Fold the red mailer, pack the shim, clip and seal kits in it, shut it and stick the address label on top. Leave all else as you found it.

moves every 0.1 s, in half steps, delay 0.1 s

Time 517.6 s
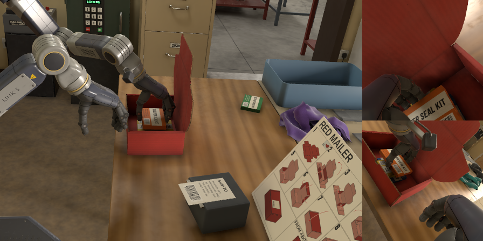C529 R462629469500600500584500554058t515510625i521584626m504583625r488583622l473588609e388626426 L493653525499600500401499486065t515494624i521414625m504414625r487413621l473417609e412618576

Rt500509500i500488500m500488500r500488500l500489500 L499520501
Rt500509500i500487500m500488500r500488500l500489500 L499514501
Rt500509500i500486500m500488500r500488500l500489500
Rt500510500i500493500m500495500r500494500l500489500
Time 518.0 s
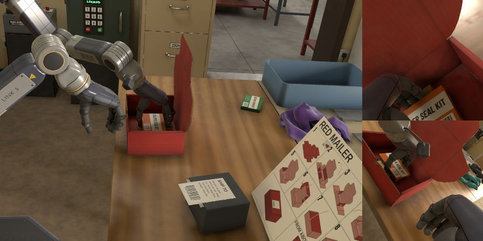C529 R462629469500600500584500554031t515522625i521568626m504568626r488567622l473574609e388626426 L493656526500600500401500486065t515494624i521415625m504414625r487414622l473417609e411619576

Rt500511500i500494500m500494500r500495500l500490500 L499508501
Rt500503499i500496499m500498499r500497500
Rt500508497i500492498m500494499
Rt500502499i500498499m500499499
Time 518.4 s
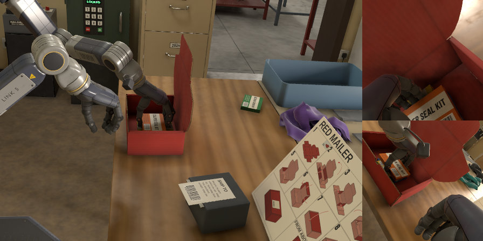C529 R462629469500600500584500554014t515531624i521560625m504561625r488561622l473563609e388626426 L493656526501600500401501486065t515494624i521415625m504414625r487414622l473417609e411619576

Rt500509498i500496499m500498500
R500498503t501514496i500494498m500498499
Rt502517494i499491497m500496499
Rt500494502i500503501m500501501
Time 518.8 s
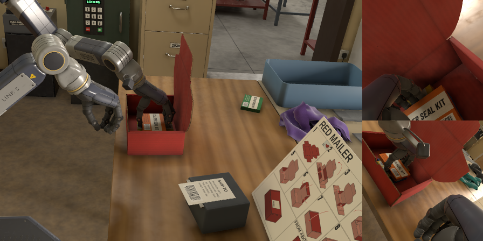C529 R462629469500600500584500554000t516543621i521554624m504558624r488560622l473563609e388626426 L493656526501600500401501486065t515494624i521415625m504414625r487414622l473417609e411619576

Rt499490504i500506502
hold
L496506502t500488500i500506500m500503500r500502500
L496504502t501500500i500501500m500501500r500501500
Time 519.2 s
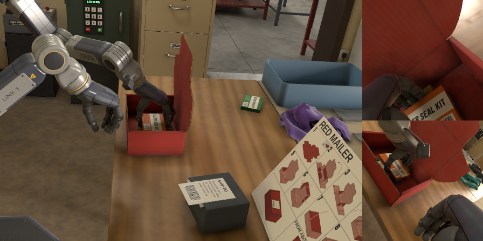C529 R462629469500600500584500554009t515535624i521559625m504559625r488560622l473563609e388626426 L493656526501600500401501486065t515494624i521415625m504414625r487414622l473417609e411619576

Lt500502500i500499500m500498500r500498500l500498500
L496502502t500502500i500497500m500497500r500497500l500497500
L496498502t500503500i500496500m500495500r500495500l501498500
L496492502t500507500i500491500m500491500r500492500l500493499
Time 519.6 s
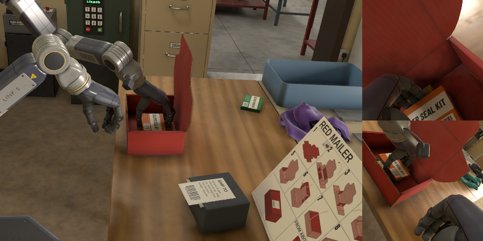C529 R462629469500600500584500554010t515534625i521560626m504559625r488560622l473563609e388626426 L493656526500600500401500486070t515497624i521413625m504412625r487411622l473414609e411620576

L496472502t500508500i500487500m500487500r500490500l500489497e511490505
L493444502i500492500m500492500e519486507
L484428499t500502500m500497500l499493497e517486505
L470426496e514488503
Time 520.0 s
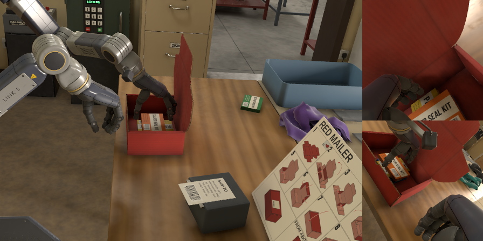C529 R462629469500600500584500554010t515534625i521560626m504559625r488560622l473563609e388626426 L492648526500600500401500485090t515505624i521401626m504400625r487401622l473404606e412618577

L472444498
L484474499
hold
hold
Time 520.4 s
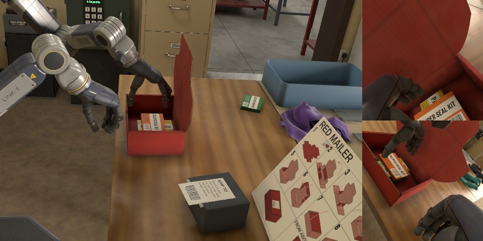C529 R462629469500600500584500554010t515534625i521560626m504559625r488560622l473563609e388626426 L488639525500600500401500486089t515505624i521401626m504401625r487401622l472401605e414617577

hold
L471492536500510500500t500494500i500505500m500506500r500505500l500503501
L444486571500518500500l501506503
L431482586500520500500t500495500i500504500m500506500r500505500
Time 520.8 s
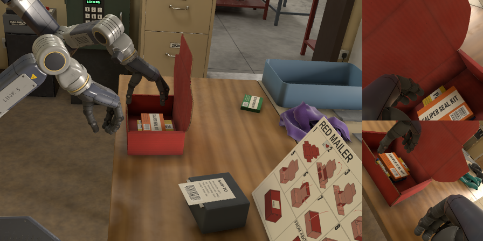C529 R462629469500600500584500554010t515534625i521560626m504559625r488560622l473563609e388626426 L484638530500600500400500490083t515502624i521404626m504404625r487403622l472403606e412618580

L431484586500522500500t500495500i500504500m500505500r500505500l500504502
L433484582500522500500t500497500i500501500m500501500e417528534
R503502506 L434484581500520500500t500490500i500504500m500502500
R515508536500504500500 L435484582499520501500t500498500i500501500
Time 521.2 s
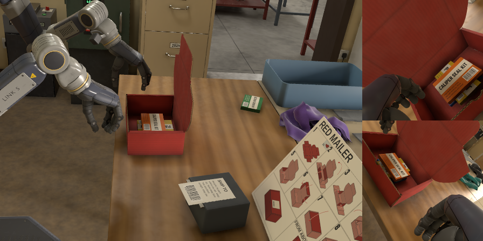C529 R462629469500600500584500554010t515534625i521560626m504559625r488560622l473563609e388626426 L470634548501600500400501506073t515497624i521408626m504409625r487409622l472407608e393626588

R530512570499508501500 L435486585499520501500t500491500i500505500m500504500
R539514587499510501500 L447486593493518502500t500504500i500501500m500501500
R540516591499510501500 L464486593484514502500
R540516588499510501500 L496488576473502502500
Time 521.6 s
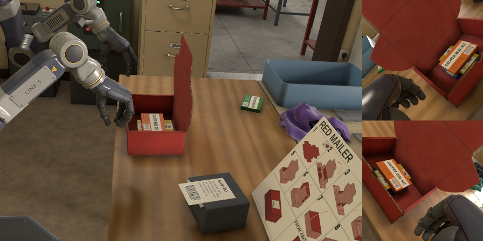C529 R469632484499600499587501549010t515534625i521560626m504559625r488560622l473563609e399625427 L458631567501600495402501519066t515492625i521412626m504411625r487409622l472408608e377631588

R539516587499510501500e578478525 L527494556468492502500i500499500
R540516588500510500500e576476534 L546498536468486502500
R540516588500510500500e572476544 L554500521468482502500
R539516587500508500500e566476552 L558502511468480502500
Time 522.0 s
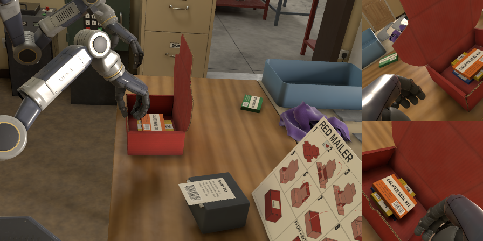C529 R478636503497600498591504542010t515534625i521560626m504559625r488560622l473563609e416620433 L464630577500596472401504512070t515496624i521411626m504411625r487409622l472408608e377629592

R539514587500510500500e562474557 L560504507468480502500
R537514585501510501500e557470562 L560504504470480502500
R537516580501508501500e548470563 L558504503472482501500
R534528552499506504500 L565506504472482501500
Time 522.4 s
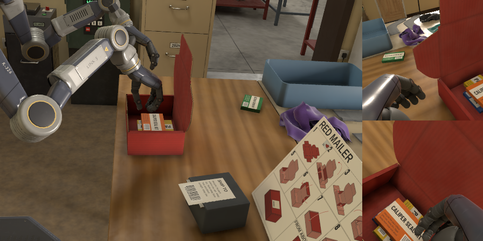C529 R486639523495600498593506536010t515534625i521560626m504559625r488560622l473563609e430614446 L478631578504587450400503497070t515496624i521411626m504411625r487409622l472408608e383627595

R529540522497504509500 L574506507475482501500
R526546505497500509500 L584508505482488502500
R524542504499500507500 L589510505490492502500
R520534502499500504500 L592510508e567456520
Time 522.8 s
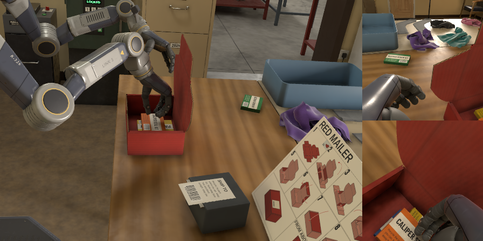C529 R493648528489599495593512535010t515534625i521560626m504559625r488560622l473563609e435611454 L496632579508577437401499487070t515496624i521411626m504411625r487409622l472408608e392623598

R513526501 L592508508500498497500e572450514
R507520498500500500500 L591508506e576446501
R504518498 L583510497e575444491
R501518496 L557510475
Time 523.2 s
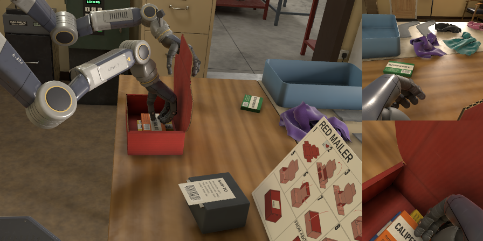C529 R496653529488599495593513535008t515534625i521556624m504558625r488560622l473563609e436610456 L516634581509576436401499486070t515496624i521411626m504411625r487409622l472408608e407612600

Ri500505502m500503501 L529508453
Ri500507502 L507506452
Ri501509503m500505502 L496504463
Ri501510503m500506503 L495502479
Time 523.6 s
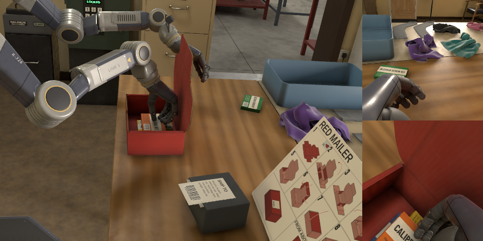C529 R496653529488599496593513535006t515534625i521554623m504557624r488560622l473563609e436610456 L522636573509576436401500486070t515496624i521410626m504411625r487409622l472408608e414608597

Ri501511503
R496514496i501512503m500506503
Ri500513504m499507503
hold
Ri500514504
Ri501515504m500507504 L501498499
Rm500507503
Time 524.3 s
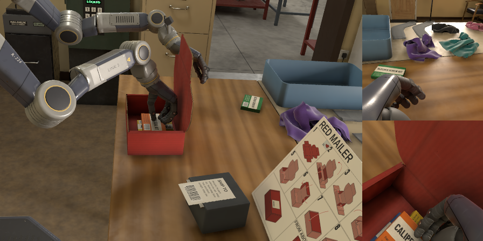C529 R496653529488599496593513535008t515534625i521556624m504559624r488560622l473563609e436610456 L521636571509577436401500486070t515496624i521410626m504411625r487409622l472408608e414609596

Ri501516504
Ri501516503
Ri501516503
Ri501516503
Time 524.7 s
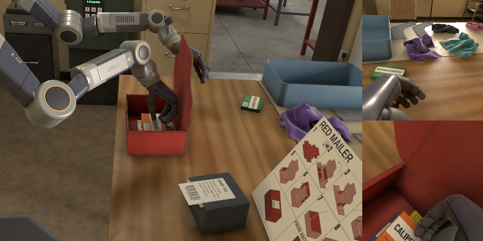C529 R496653529488599496593512535010t515534625i521558625m504560625r488560622l473563609e436610456 L522636571509577436401500486070t515496624i521410626m504411625r487409622l472408608e414609596

Ri501516503m499506503 L491500497t500495500i500504500m500505500r500505500l501505501
L474500495
L460500492t500495500i500504500m500505500r500505500l500506501
R496520496 L457500492t500496500i500504500m500504500r500505500l500504500
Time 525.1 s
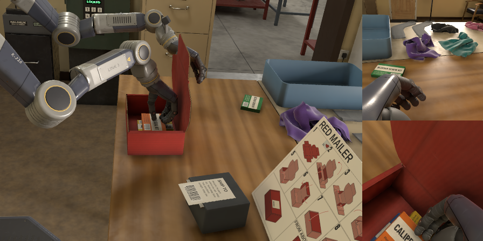C529 R496652529488599496593512535011t515534625i521560625m504560626r488560622l473563609e436610456 L518636570510577436401500486062t515491624i521414626m504415625r487414622l473413609e411611596

L459500488i500504500
Rm500505502 L461500485t500497500i500502500m500501500
L467498480t501490499i500506500m500504500
L470494474t501505500i500501500m500501500
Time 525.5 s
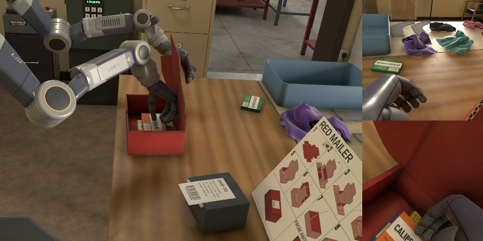C529 R496652529489599496593512535011t515534625i521560625m504560626r488560622l473563609e436610456 L509636568510577437401501485049t514482624i521418626m504418625r487418622l473416609e404617596

Rm500504502 L475486465t502510500
L485478458t502515501
L493468455t503514501
L503464456t505511501e518488504
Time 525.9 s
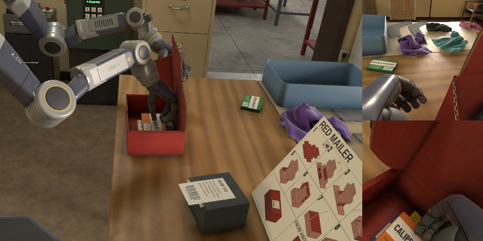C529 R496653529489599496593512535011t515534625i521560625m504560626r488560622l473563609e436610456 L505632561510577437401501485052t512486624i521419626m504419625r487418622l473416609e400620594

L508470466
Ri500513503 L507484481t505503500
Lt505500500
Lt504498500
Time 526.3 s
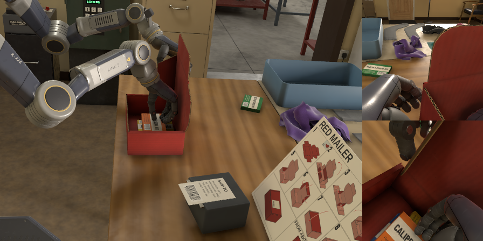C529 R496652529489599496593512535011t515534625i521560625m504560626r488560622l473563609e436610456 L506627556509577437401500486061t514495624i521419626m504419625r487418622l473416609e403618595

Lt504496500
Rm500503502 Lt504495500
L497494497t501493500i500507500m500506500r500507500l500507500
L491484492t500487500i500512500m500512500r500512500l500512500
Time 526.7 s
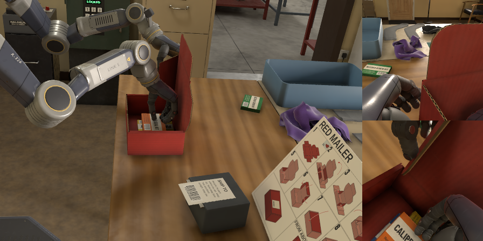C529 R496652529489599496593512535011t515534625i521560625m504560626r488560622l473563609e436610456 L506627556509577436401500486057t516491624i521419626m504419625r487418622l473416609e403618595

Rm500503501 L488480489t499487500i500512500m500512500r500512500l500511500
L491488489t501488500i500513500m500512500r500512500l500511500
Lt502489500i500500499m500499500r500512500l500512500
L501498493t502489500i500498499r500512500l500512500
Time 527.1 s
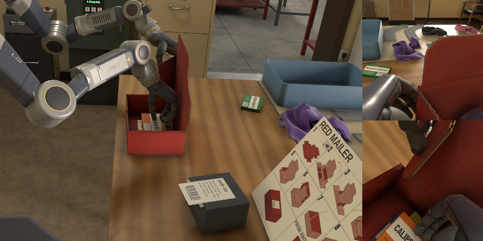C529 R497652529489599496593512535011t515534625i521559625m504560626r488560622l473563609e436610456 L504624554510577437401500486034t513481625i521432626m504431626r487433622l473431609e403619594

L504500493t502487499r500506500l500505500
Ri501513503 L507500493t502487500r500504500l500503500
Rm500502501 L508502494t502490497i500506499m500504499r500492500l500492500
L508502494t503480493i499514497m500509498
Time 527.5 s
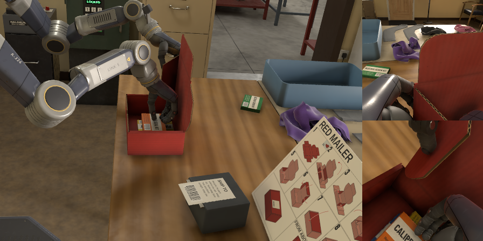C529 R496652529489599496593512535011t515534625i521560626m504560626r488560622l473563609e436610456 L505624553509577436401500486029t514471625i521427625m504427626r487442622l472440609e404618594

L508502494t504471486i499521494m500512496r500493500
L508500491t503475488m500511496r500496501
L508500491t503481492i500519495m500511497r500498501l500502500
Ri501514503m500502501 L507498490t501489496
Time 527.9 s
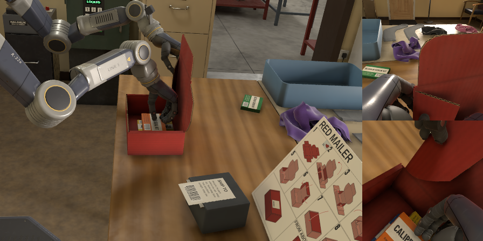C529 R497652529489599496593512535011t515534625i521559626m504560626r488560622l473563609e436610456 L507625553509577437401500485002t516452618i521435624m504434623r488443619l472432609e405617594

Rm500501501 L507498490t501490496m501508498r500497502l500504500
L507498490t501488495i499516495m501509498r500498502l500504500
L505498489t501486494i499516494m500509497r500499502l500504500
Rm500501500 Lt500486494i499516494m500509497
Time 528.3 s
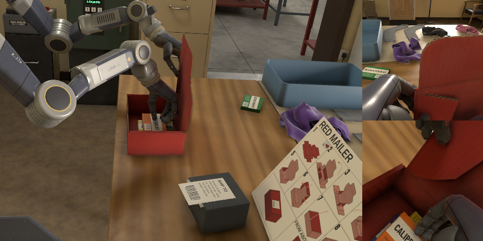C529 R497652529489599496593512535011t515534625i521560626m504560626r488560622l473563609e436610456 L508624553510577437401500485000t516453619i521439624m505438624r488445618l472437609e406617594

Ri501513502 L500500489t500485493i499516494m500509496r500499502l500502500
Lt501484493i499517494l500502500
Rm500499500 Lm501510496r500499502
Rm500499500 Lt500484493i499517493
hold
Lt500483492i498518492m500511495r500499501l500501500
Ri501512503
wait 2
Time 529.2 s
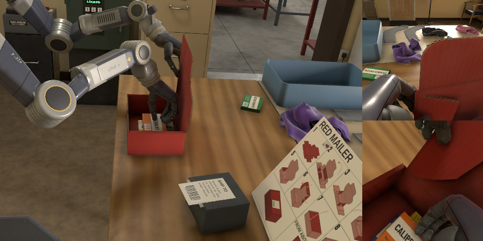C529 R497652529489599496593512535011t515534625i521560625m504560626r488560622l473563609e436610456 L508624553510577437401500485000t515454621i520440624m504439625r488447619l472441609e406617594

R480500492t500494500i501519502m500506500r500507500l500506500 L503502489499504501500t500490496i501511496m500507497r500500501
R467478488497504503500t500485500i501527500m500513500r500512500l500513500 L507502490499506501500t500498499i500502499m500501499r500500501
R464452482501510496500t500478500i501532497m500518500r500518500l500519500 L501502496t500501500i500499500m500499500r500498500l500498500
R468430470504516490500t500476500m500521500r500522500l500520500e491504472 L490502507t500502500i499498500m500497500r500496500l500497500
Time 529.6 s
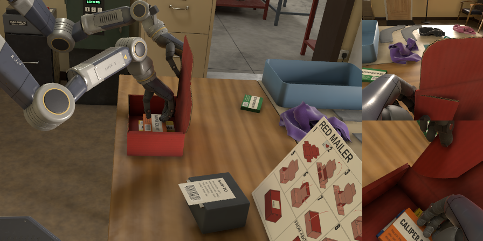C529 R493649528488599496594512532035t515525625i522581627m504569626r488569622l472572610e435611455 L510624552508577436401500488001t515455621i520439625m504438625r488448620l472441609e408616594

R475428454511518488500i499505499m500516500l501514499e484508459 L485502519t500504500i500497500m500497500l500495500
R486438437518518493500i499496501m500511500r500511499 L487500531i500497500m500497500r500496500l500496500
R505460422527514498500i499494501l500504499 L490500540t500501499
R521482415533508504500 L487500546m500499499
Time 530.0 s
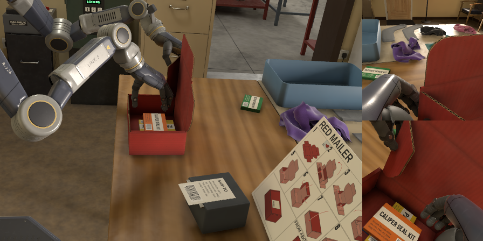C529 R489635517496600508598503521070t515505625i521592625m504588626r488589622l474586610e430614446 L507624556508577436401500488011t515460621i520434625m504434625r488443620l472436609e406616595

R525492413534506505500r500501500 L467506543506500500500m500501499
R525492413535504503500 L444512535510500501500t499505502i500501500m500502500r500495501l500496500
R525492413535504503500e454516467 L420516515517500502500t499509503i500502500m500501501r500494501
R525494413537506505500e464510471 L405516492523500502500t500510503i501501500r500494501
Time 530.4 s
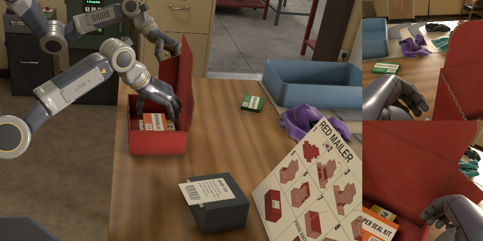C529 R495633499494594534599501517070t515504625i521590625m504589626r488590621l473591609e417621437 L499627565508580440401500487012t515462622i520434625m504435625r488439620l472433609e399619597

R528494413537506505500 L400518477527502504500t500508502r500496501
R535496417534504505500 L409518465530504504500
R557500435528504502500 L441518443534508505500e484510485
R578504459521504501500 L477520420536512506500i500499500e525490499
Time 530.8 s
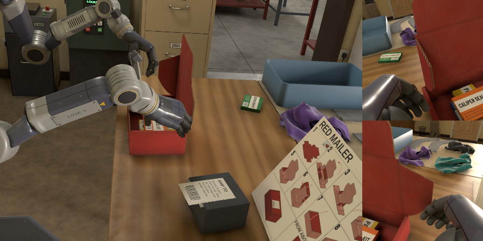C529 R503632482492581558599500514070t515504625i521590625m504589626r488590621l473591609e411622432 L479631560506591458401501488021t515471624i521435625m504435625r488434621l472431609e386628592

R593510487511502503500 L505520405537514505500t500501500
R598512508 L518520401537514505500
R598510519 L523520400534516505500
R590508525 L526524406531516505500
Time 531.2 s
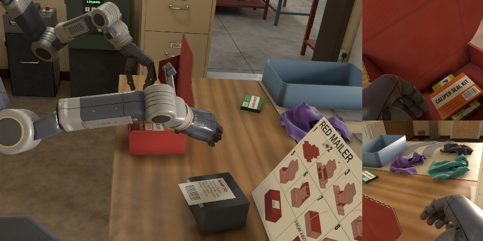C529 R524634480491576564599501513070t515504625i521590625m504589626r488590621l473591609e424613432 L480636541499599484400498499022t515472624i521434625m504435625r488434621l472431609e397624590

R556508543 L535534428523512508500
R521508556 L546546452516508510500
R497506552 L549552475506506511500
R487502540 L549550489502506510500e536474482
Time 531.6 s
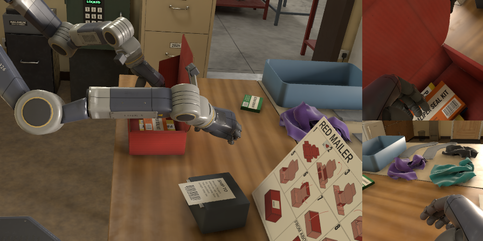C529 R534636489491576564599501513070t515504625i521590625m504589626r488590621l473591609e436605439 L489644527491600501401491506023t515472624i521434625m504435625r488434621l472431609e413615583

R488500521e496504499 L535542498499504507500
R493500507 L520532502
L511524503
R497498503501500499500 L507520504
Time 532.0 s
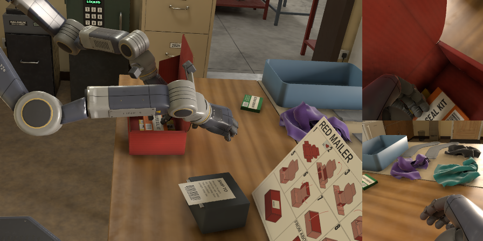C529 R533636492492577563599500512070t515504625i521590625m504589626r488590621l473591609e435607439 L496652526486599501401486509021t515472624i521436624m504436625r488434621l472431609e419612580

L502520504i500496502m500497501
Lm500495502
Rt501499500 Li501492503m500494502
Rt500499500 Li501490503m500493502
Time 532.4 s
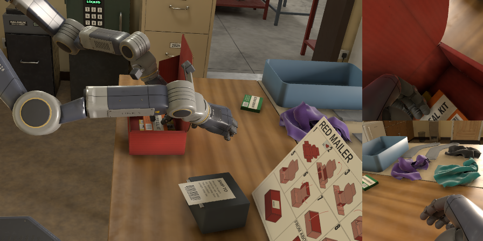C529 R533636493492576564599500512070t515504625i521590625m504589626r488590621l473591609e435607439 L497653526488599501401488509017t515472624i521441623m504438624r488434621l472431609e419611579

R497498500t500503500i500496500m500496500r500495500l500496500 Li501488503m500492503
R484498502500498500500i500495500m500495500l500495501 Li501487504m500492503
R470500505i500495500r500495500l500496500 L496520504i501485504m499492503
R462500502t500503500i500495500m500495500r500495500l499501499 Li501484504m499491504
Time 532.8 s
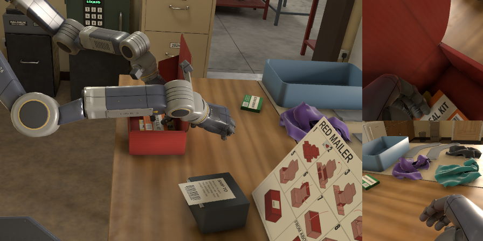C529 R531636493492576564599500513063t515507625i521586625m504585626r488586621l473584611e434607439 L497653526488599501401488509018t515472624i521441624m504437624r488434621l472431609e419612579

R459500500t500503500l499503498 Li500483504
R459502502t501503500l499504498 Li500481504m499491504
R459500508499498501500t501501500i500498500l499502498 L496522504i501480504m499491504
R462498514t501497500i500499500l499501499 Li501479503m500490504
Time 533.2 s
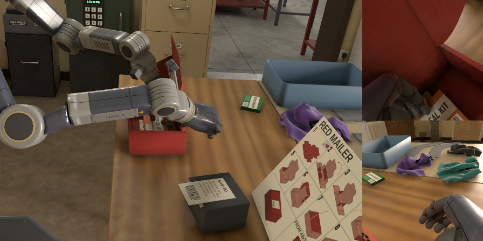C529 R522636493492577564599499513050t514516625i521582625m504582626r488582621l473583611e427613437 L497653526488599501401488509019t515472624i521440624m504436624r488434621l472431609e419611579

R465492522l500497499 Li501479503
R471482530t502492500l500501499 Li501478503m500490504
R478472537t503491500 Li501478503
R488466544t504491500
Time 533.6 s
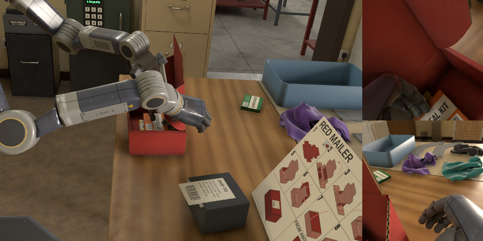C529 R515633497492577563599500513051t512515624i521581625m504581626r488582621l473583609e423617436 L497652526488599501401488509021t515472624i521437625m504435625r488434621l472431609e419611579

R497464544t505494500 Li501479502m499490503
R502476527t506496500
R502492510t505499500e504494496
Rt504501500
